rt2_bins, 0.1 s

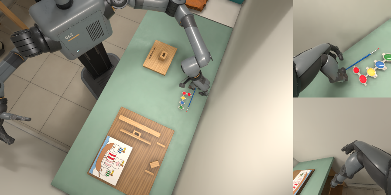R 283 -505 911, 82 29 -49, 33 -94 -1, 96, tips 17 -13 122, 29 106 124, 6 107 125, -18 107 121. L 650 317 796, 1 -1 -100, -89 -46 0, 14, tips 18 -25 108, 26 -67 109, 6 -43 75, -13 -40 67. Camera 675 -83 1654, -19 17 -97, 63 78 1

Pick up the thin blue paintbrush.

0 128 128 128 128 128 128 0 128 128 128 128 128 128 128 128 128 128 128 128 128 128 128 128 128 128 224 127 130 129 128 126 130 128 127 130 128 128 129
